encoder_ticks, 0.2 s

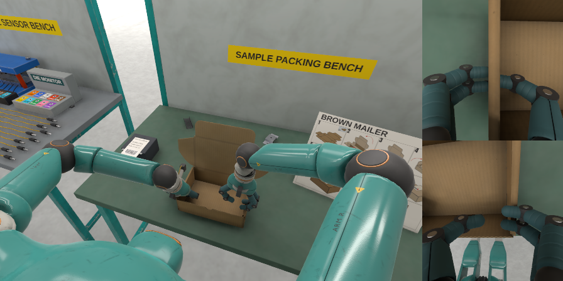R joints 104 47 -105 97 -80 56 -24, 467 -96 79, 0 8 -100, 1 -100 -8, 22, tips 0 -20 129, 12 20 132, -12 19 133. L joints 71 46 -78 109 -137 74 -5, 483 108 18, 42 -1 -91, -1 -100 1, 5, tips 0 11 127, 12 -12 129, -12 -11 128. Torso joints 472. Base. Camera 14 -173 752, 71 26 -65, 34 -94 -1
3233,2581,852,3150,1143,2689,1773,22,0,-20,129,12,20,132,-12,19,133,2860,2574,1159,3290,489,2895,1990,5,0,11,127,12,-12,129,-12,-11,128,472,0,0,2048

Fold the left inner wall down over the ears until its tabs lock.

3247,2594,876,3158,1158,2694,1753,23,0,-20,129,12,19,132,-12,22,137,2857,2571,1155,3286,486,2889,1987,0,0,8,126,12,-6,126,-12,-7,127,472,0,0,2048
